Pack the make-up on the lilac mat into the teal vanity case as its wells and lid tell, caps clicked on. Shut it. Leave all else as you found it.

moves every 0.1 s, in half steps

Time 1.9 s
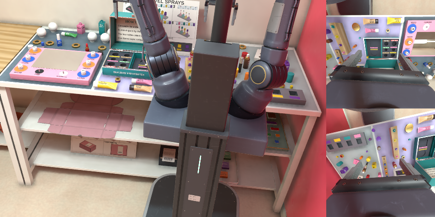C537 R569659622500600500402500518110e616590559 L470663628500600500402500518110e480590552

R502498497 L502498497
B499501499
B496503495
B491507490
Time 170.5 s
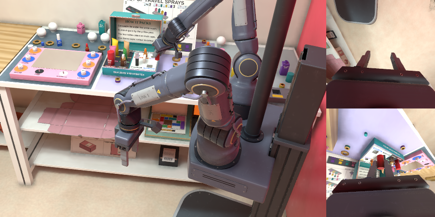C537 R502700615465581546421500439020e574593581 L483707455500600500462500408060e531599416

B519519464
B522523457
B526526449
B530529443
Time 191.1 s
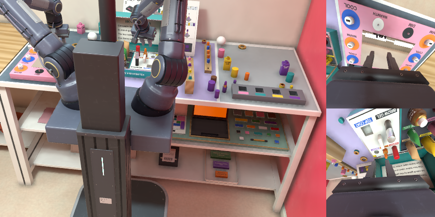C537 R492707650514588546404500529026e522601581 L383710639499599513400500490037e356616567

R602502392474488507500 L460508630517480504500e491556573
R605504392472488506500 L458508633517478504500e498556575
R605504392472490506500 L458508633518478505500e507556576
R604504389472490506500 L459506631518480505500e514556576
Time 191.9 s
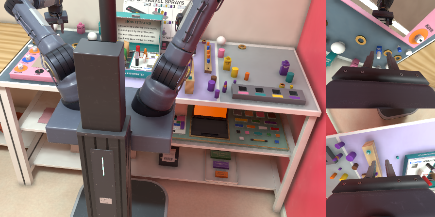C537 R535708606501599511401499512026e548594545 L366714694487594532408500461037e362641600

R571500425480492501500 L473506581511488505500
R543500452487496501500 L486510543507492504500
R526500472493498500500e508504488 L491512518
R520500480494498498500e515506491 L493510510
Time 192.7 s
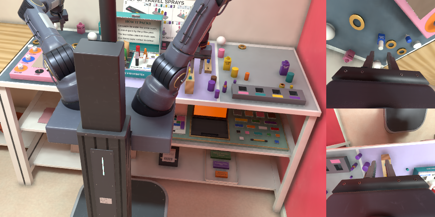C537 R547708593500600500400500508026e550593538 L362718707482592536411500455037e369650609

L500514500
L500530500503502499500
L500546500503504499500
L498552499500504500500
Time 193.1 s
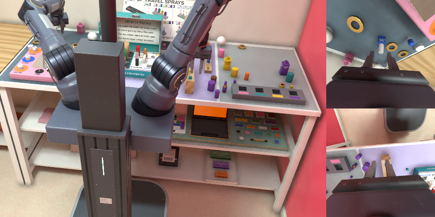C537 R547708593500600500400500508026e550593538 L362724707482591537410500456037e368653609

L500550500500504500500
L499538502
L500530500
L500522500
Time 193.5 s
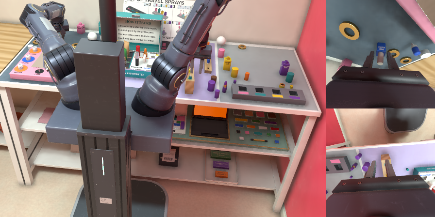C537 R547708593500600500400500508026e550593538 L362733708483591537409500458037e368658610

L500512500
hold
L499498497
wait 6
L501498498500500500493
hold
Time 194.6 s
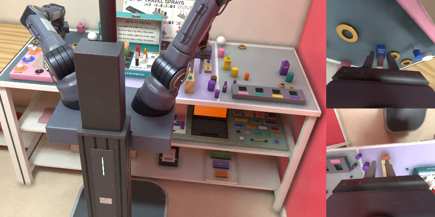C537 R547708593500600500400500508026e550593538 L361735708483591537409500458037e369659611

hold
L499498497500500500493
hold
L499498497500500500493
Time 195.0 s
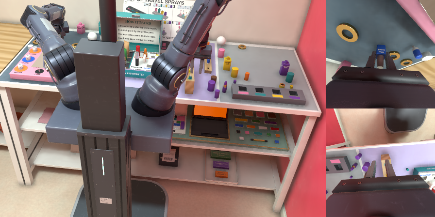C537 R547708593500600500400500508026e550593538 L361735708483591537409500458026e369659611

hold
L501498498500500500493
L501488498
L504470498
L522450488502502501500e492466487
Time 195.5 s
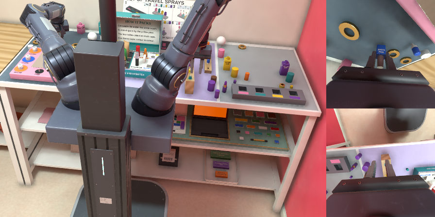C537 R547708593500600500400500508026e550593538 L362731708483591537409500458026e368658610

L552434472500506500500e488442478
L578426458500508500500e491426473
L592422451500510500500e500420471
L603422445500512500500e507422471
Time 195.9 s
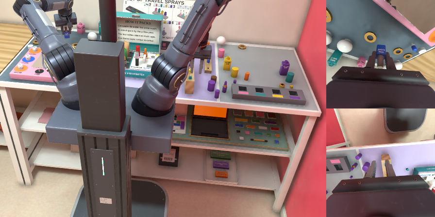C537 R547708593500600500400500508026e550593538 L378716699485591539407500464026e367643604

L604422444498512499500e513428473
L607428443498512499500e519436479
L609440443498512499500e524444482
L613454440500514500500e528452487
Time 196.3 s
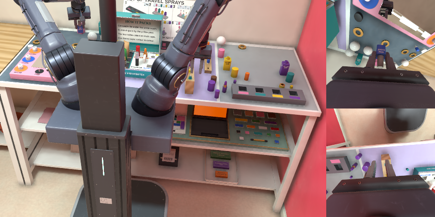C537 R547708593500600500400500508026e550593538 L401702687489591540404500472026e370628599

L619466439500514500500e530460491
L623476437500514500500e533468500
L621488436498514499500e536478507
L618496436498514499500e540484512
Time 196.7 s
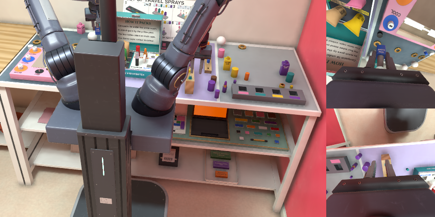C537 R547708593500600500400500508026e550593538 L427698674493591540402500483026e377621598

L618500436500514500500e546490518
L621498436500514500500e551492521
L624498435498514499500e558494524
L622498434498514499500e565498526
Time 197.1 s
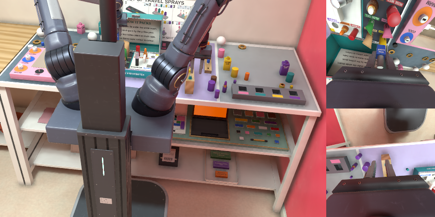C537 R547708593500600500400500508026e550593538 L453698661497591541400500493026e388619602

L622500434500514500500e569502526
L622500434500514500500e576504526
L618498436500514500500e580506524
L614508439501514498500e584512522
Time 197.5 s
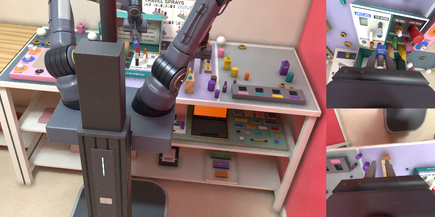C537 R547708593500600500400500508026e550593538 L479699647501591541400499503026e404619607

L611526441501514498500e588520522
L583554454500510500500e577532524
L543584475e553542528
L511592490499502497500e531544525
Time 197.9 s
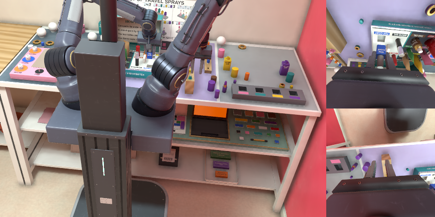C537 R547708593500600500400500508026e550593538 L494713639503591541400499508026e420625612

L499568497e514534519
L497540498
L497514498
hold
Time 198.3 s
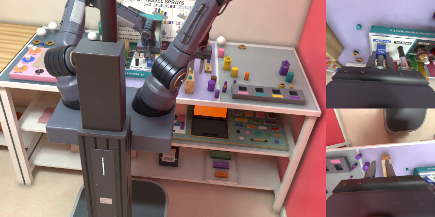C537 R547708593500600500400500508026e550593538 L494720639504591541400500509026e422630615

R498498499
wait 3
L497500501
hold
hold
L497498498
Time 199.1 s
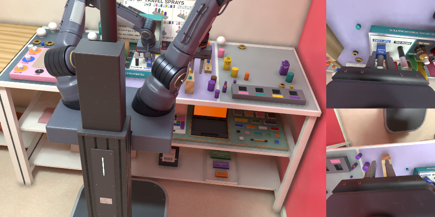C537 R547708593500600500400500508026e550593538 L494720639504591541400500509026e422630615

hold
hold
L498502499502500501500
L498506499
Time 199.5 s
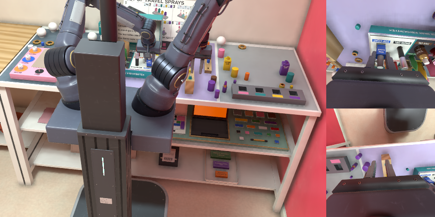C537 R547708593500600500400500508026e550593538 L493721639503591541400500509026e422630615

L499510497
L499510497500498500500
L498508499
L498498499500500500500
hold
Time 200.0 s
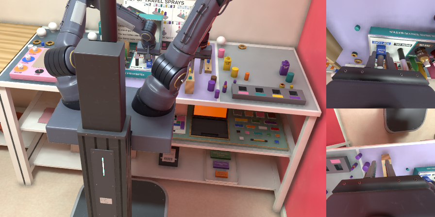C537 R547708593500600500400500508026e550593538 L493722639503591541400500508026e423631615

hold
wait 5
L500494500501500498500
L500496500
L498502499
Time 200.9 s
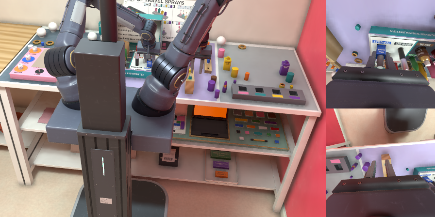C537 R547708593500600500400500508026e550593538 L494722639504591541400500508026e423631615

L498508499
L498508499
L499510497
L498508496
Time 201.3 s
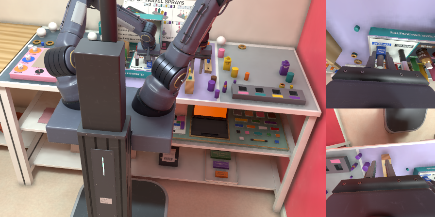C537 R547708593500600500400500508026e550593538 L494724640504591541400500508026e424632616

L498508496
L498508499
L498506499
hold
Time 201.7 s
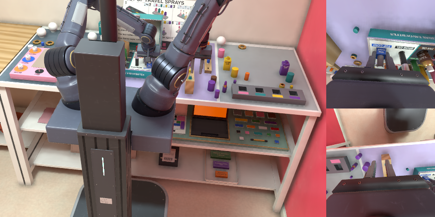C537 R547708593500600500400500508026e550593538 L494726639504591541400500509026e424633616

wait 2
R500498500
R502498504502500497500
R510498511505502496500
R518498519509504494500
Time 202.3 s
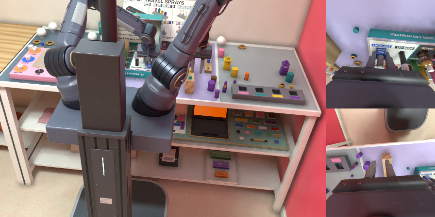C537 R548708595501600501400501509026e550593538 L494726639504591541400500509026e424633616

R526496529512506489500
R530494539516508487500
R535490549522508485500
R541486558524508485500
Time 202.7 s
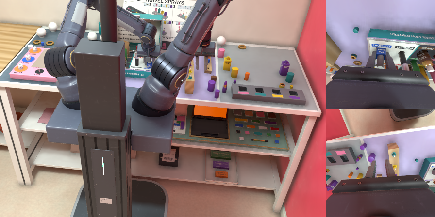C537 R555707603511599512401509514026e551594540 L494726639504591541400500508026e424633616

R541482565529508485500
R542478575533506486500
R540470581535506487500
R534464587538504489500
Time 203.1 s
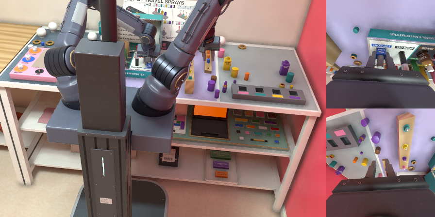C537 R564702619521592533404514522026e552595542 L494726639504591541400500509026e424633616

R525462586540500493500e511508512
R516456589542498499500e513508513
R506454585539494502500e512508515
R495454588539490506500
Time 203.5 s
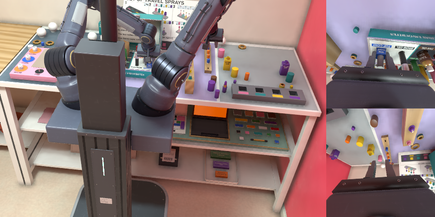C537 R568694638522578558403509524026e554596545 L494726639504591541400500508026e424633616

R483458577534486510500
R473462566529482514500
R465468554522480517500e505508518
R460476543514478519500e503508521
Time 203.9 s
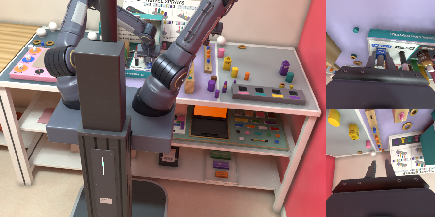C537 R564687653507565575401495513026e556598549 L494726639504591541400500508026e424633616

R453486531507476519500e506508520
R450500518497472522500e510512521
R456512502490476519500e510512521
R464522489482478517500e508510520
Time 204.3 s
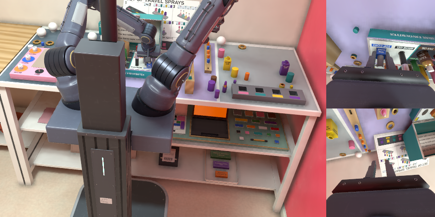C537 R554687657484565574402480495026e558600553 L494726639504591541400500509026e424633616

R472530477475482512500e507510522
R484540466467486510500e506512520
R497542457463490505500e507510519
R509542453462494499500e505510518
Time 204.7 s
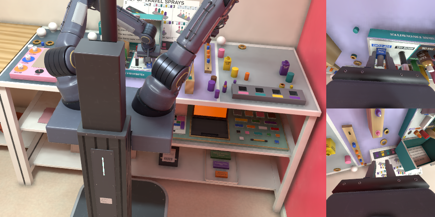C537 R551695651471578556405471490026e559602556 L494726639504591541400500509026e424633616

R520542448460498495500e504510519
R530538448459502493500e502510518
R538534449460504488500e503508517
R543528449465508484500e503508517
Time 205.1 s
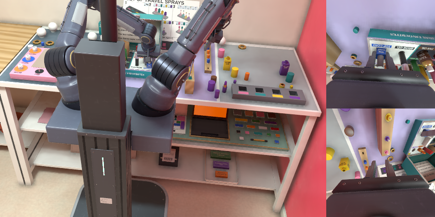C537 R557703641476592530403475499026e560604560 L494726639504591541400500509026e424633616

R545522453468510484500e503506514
R546516459470510483500e503508514
R544512462474510481500e501508513
R540508469480510482500e501506510
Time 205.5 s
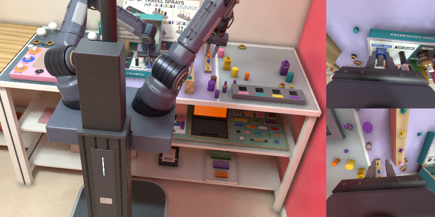C537 R567708632489599511401488510026e560605562 L494726639504591541400500509026e424633616

R535504473484510485500e501504510
R529502478486508488500e501504510
R520500484489506491500e502504508
R512498489494504494500
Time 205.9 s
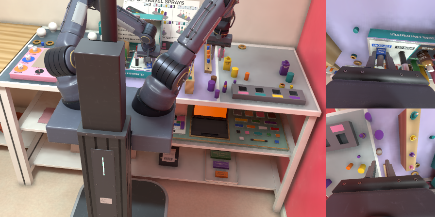C537 R574709627498600501401498517026e560605563 L494726639504591541400500509026e424633616

R504498493498502496500
hold
R498498499
hold
hold
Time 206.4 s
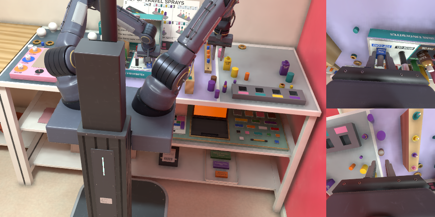C537 R575709627500600500402500518026e560605563 L494726639504591541400500509026e424633616

hold
hold
R494496498
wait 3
R498498499500500500514 L498498499500500500510
L498498499500500500506
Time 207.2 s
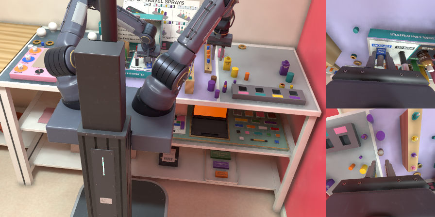C537 R574708627500600500402500518026e560605563 L494726639504591541400500509026e424633616

hold
hold
hold
hold
